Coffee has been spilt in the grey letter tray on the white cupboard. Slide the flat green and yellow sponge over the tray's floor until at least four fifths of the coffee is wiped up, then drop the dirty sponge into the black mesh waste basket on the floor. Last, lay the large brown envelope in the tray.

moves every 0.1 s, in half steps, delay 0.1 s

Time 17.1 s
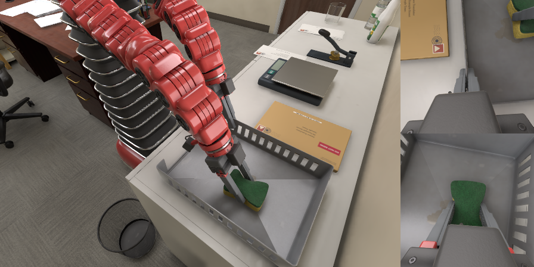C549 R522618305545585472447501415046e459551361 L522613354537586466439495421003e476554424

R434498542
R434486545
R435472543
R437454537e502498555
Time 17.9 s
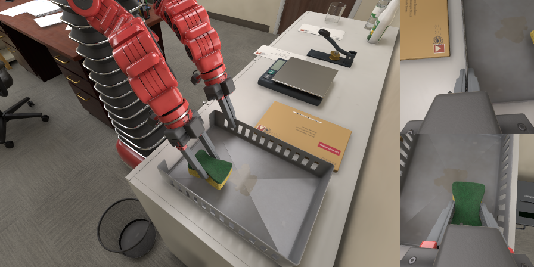C549 R502608316545584471445500416045e457560383 L522613355537587467440495420003e476554424

L498496503500500500529
R496494502
L498498503
hold
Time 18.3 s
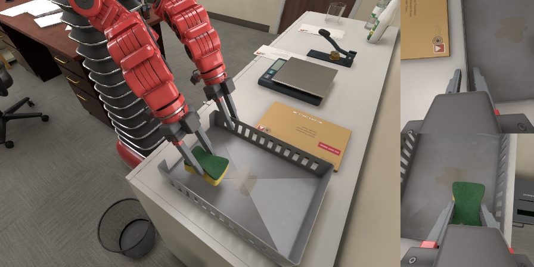C549 R500606317544585471445500416045e457559383 L522613355537586467439496421030e476554424

L500498503
hold
hold
hold
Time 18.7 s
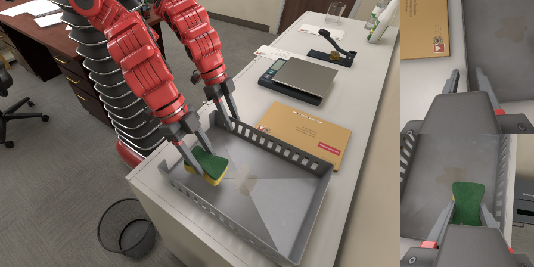C549 R500606317544585471445500416045e457559383 L522613355537587467440496420032e476554424

hold
hold
R484490500500502500500 L499482502
R466482498 L500464503
